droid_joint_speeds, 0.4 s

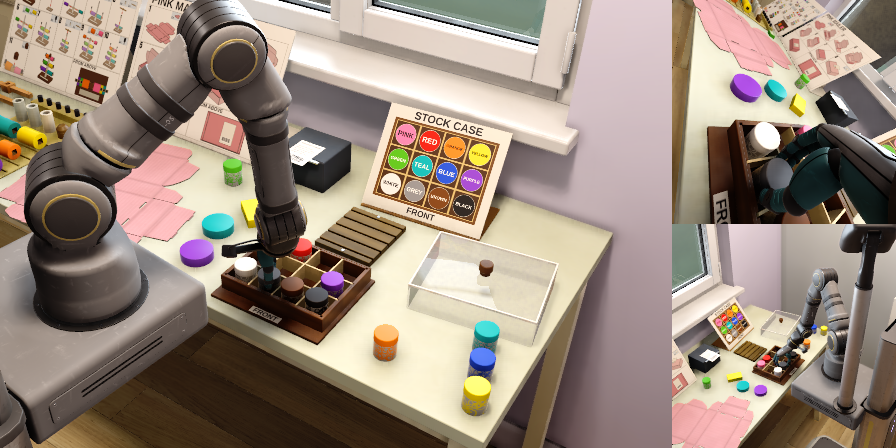R joints 35 42 11 130 93 28 -162, 376 -18 50, -3 2 -100, 70 71 -1, 33, tips 13 16 104, 17 61 105, 3 61 105. Torso joints 582. Base. Camera -359 -742 894, 64 50 -58, 63 -78 2

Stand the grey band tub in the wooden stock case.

[0.00, -0.01, 0.00, 0.00, -0.01, 0.00, 0.02, 0.54, -0.002, -0.038, 0.005, 0.002, 0.028, 0.004, -0.001, 0.018, 0.003, 0.000, 0.000, 0.000, 0.000]
